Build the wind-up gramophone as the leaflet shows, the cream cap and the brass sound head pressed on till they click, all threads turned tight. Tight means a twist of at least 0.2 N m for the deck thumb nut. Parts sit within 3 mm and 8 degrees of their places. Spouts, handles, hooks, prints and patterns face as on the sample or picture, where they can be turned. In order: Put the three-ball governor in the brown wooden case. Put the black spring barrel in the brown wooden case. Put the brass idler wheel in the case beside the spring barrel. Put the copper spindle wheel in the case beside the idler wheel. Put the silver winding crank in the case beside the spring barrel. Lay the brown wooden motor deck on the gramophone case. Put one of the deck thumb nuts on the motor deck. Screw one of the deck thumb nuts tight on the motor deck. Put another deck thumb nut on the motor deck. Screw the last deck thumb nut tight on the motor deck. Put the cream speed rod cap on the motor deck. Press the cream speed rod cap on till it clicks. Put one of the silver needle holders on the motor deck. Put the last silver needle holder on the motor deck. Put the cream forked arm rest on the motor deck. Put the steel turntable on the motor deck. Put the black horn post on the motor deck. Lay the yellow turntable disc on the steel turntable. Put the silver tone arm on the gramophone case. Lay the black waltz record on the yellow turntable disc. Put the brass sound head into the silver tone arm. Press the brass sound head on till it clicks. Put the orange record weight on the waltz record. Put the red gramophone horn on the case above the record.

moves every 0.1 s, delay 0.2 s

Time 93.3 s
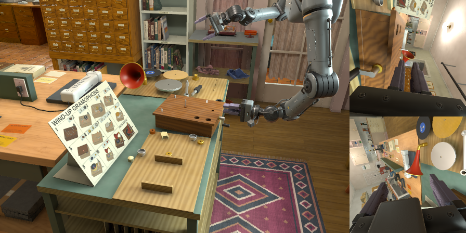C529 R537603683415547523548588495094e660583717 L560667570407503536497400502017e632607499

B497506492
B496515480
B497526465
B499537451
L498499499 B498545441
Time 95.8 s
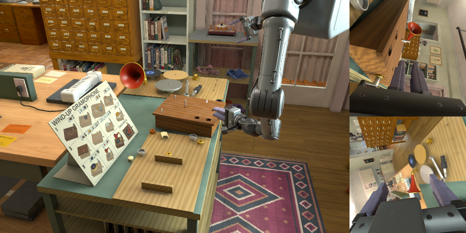C529 R584603670437547561539588473094e708583639 L548665560440509579495400508017e571604458

L494501492478521490500
L494504491476521491500
L493505490475522493500
L492507488475521495500
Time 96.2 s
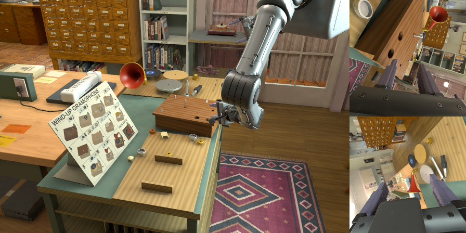C529 R584603670437547561539588473094e708583639 L545664557467542585486409539045e546586446

L491509487475521497500
L491511487475521499500
L489512486474521501500
L488512485474521503500
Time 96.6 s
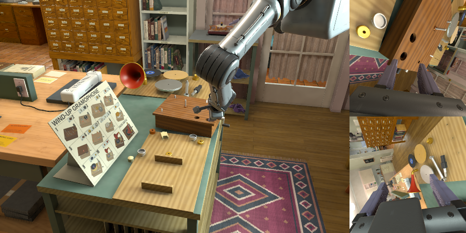C529 R584603670437547561539588473094e708583639 L542667552496572569498431572045e529569446

L487511486475520504500
L486511486475520506500
L486513487477520508500
L487520489480518508500
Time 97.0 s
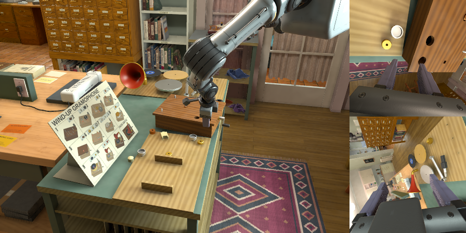C529 R584603670437547561539588473094e708583639 L537671545509593536525463589045e522568455

L489527491484514508500
L493526495489509506500
L497521497494505503500
L499512499
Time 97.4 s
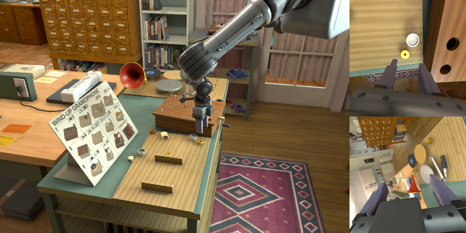C529 R584603670437547562539588473094e708583639 L532680540503600506551494586045e519576469

hold
hold
hold
hold
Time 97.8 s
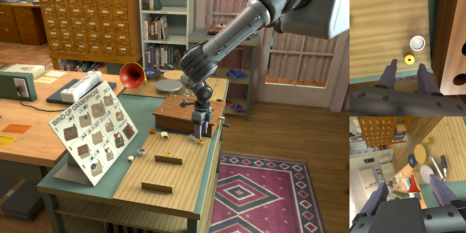C529 R584603670437547561539588473094e708583639 L531685539500600500555499583045e520579473

hold
L500500501
hold
L500500501
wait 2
L500504501
L500509501499500500500
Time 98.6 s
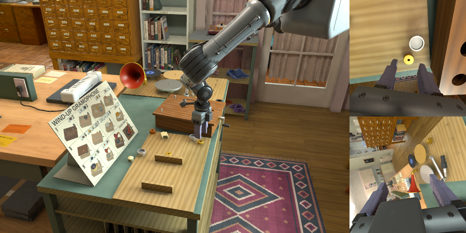C529 R584603670437547561539588473094e708583639 L531685539500600500555499583045e520579474

L501515502
L501519502500500501500
L501518501
L500514500
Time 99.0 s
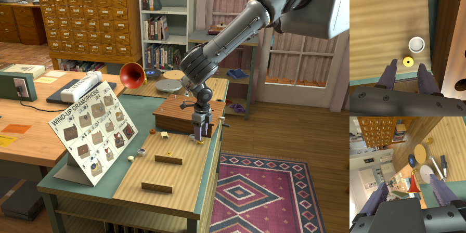C529 R584603670437547561539588473094e708583639 L531689540500600500555500583045e521581476

L499509501500500500500
L500506501
hold
hold
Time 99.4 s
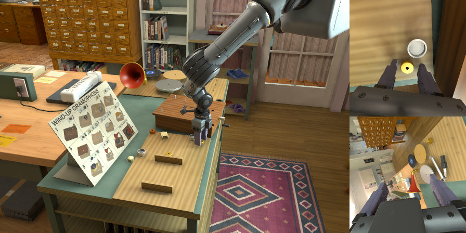C529 R584603670437547561539588473094e708583639 L531696540500600500555500583045e522584478

L500500499500500500460
L500500500500500500460
L500500500500500500460
hold
hold
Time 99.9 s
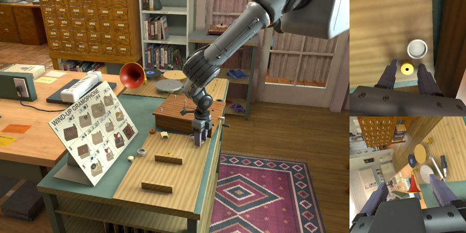C529 R584603670437547561539588473094e708583639 L531696540500600500555500583045e523584478

L500500500500500500467
hold
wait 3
L500495500
L500488500
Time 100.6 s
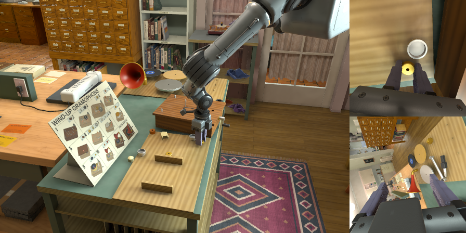C529 R584603670437547561539588473094e708583639 L531696540500600500555500583027e523584478

L500476502500498500500
L501465504500494500500
L501458509500489500500e490488499
L502457513500483500500e491490506
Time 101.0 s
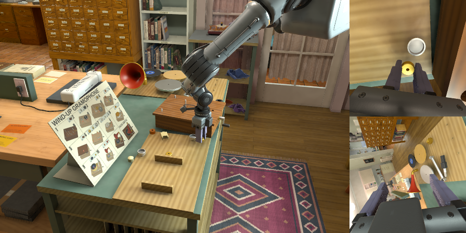C529 R584603670437547561539588473094e708583639 L531691541500600500554500584027e521582476

L503466518499476500500
L504477522499471500500
L506487525500468499500e499506523
L505493525500466500500e494499527
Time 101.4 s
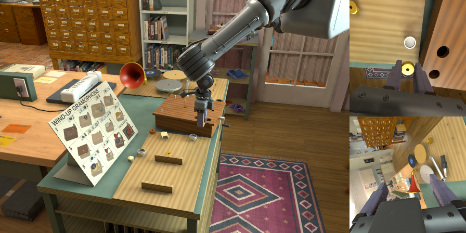C529 R583603670437547561539588473094e708583639 L532673546499600500531500595027e518579478

L505496525500465500500e491493531
L505496526500465500500e490490532
L505497525500465500500e494493531
L504497525500466500500e497495529
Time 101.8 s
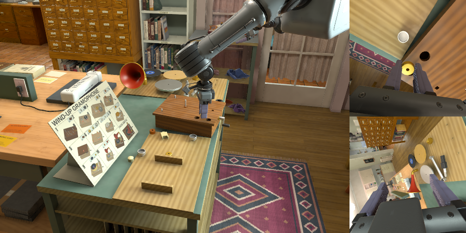C529 R584603670437547561539588473094e708583639 L534669557500600500481500598027e516579489

L505497525500466500500e498495529
L505497526500465500500e499495528
L505497525500465500500e500494528
L505496525500465500500e501493528
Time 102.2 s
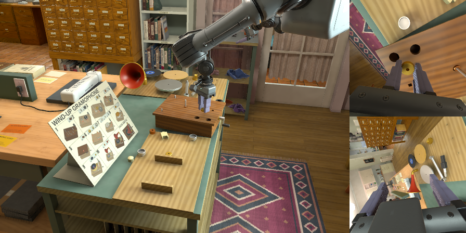C529 R584603670437547561539588473094e708583639 L536668568500600500435500576027e514576502

L505496525500466500500e502493527
L505497525500466500500e503493528
L505497525500465500500e505495526
L505497526500465500500e506495525
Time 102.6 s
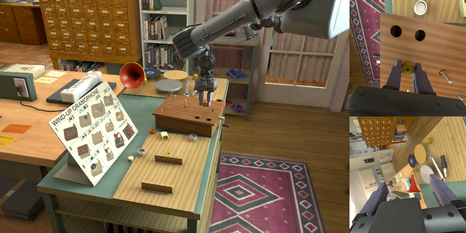C529 R584603670437547561539588473094e708583639 L538667579500600499405500533027e514573515

L505497526500465501500e509498524
L505497525500466501500e509498523
L505497525500466500500e509496523
L504496525501466500500e511499521
